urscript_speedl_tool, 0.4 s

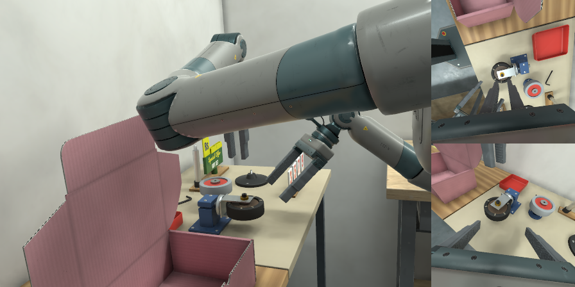R 136 398 1046, -73 68 -9, -13 0 99, 128. L 34 276 991, 3 99 13, -88 -4 47, 24. Base. Camera 494, -2 24 97, 100 8 0

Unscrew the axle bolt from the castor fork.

speedl(in_tool([-0.001, 0.001, 0.000, 0.00, 0.00, 0.00]), a=5) # right
rq_move(0) # right
speedl(in_tool([-0.025, -0.003, 0.044, 0.08, 0.16, 0.62]), a=5) # left
rq_move(207) # left
set_base([0.000, 0.000, 0.000])
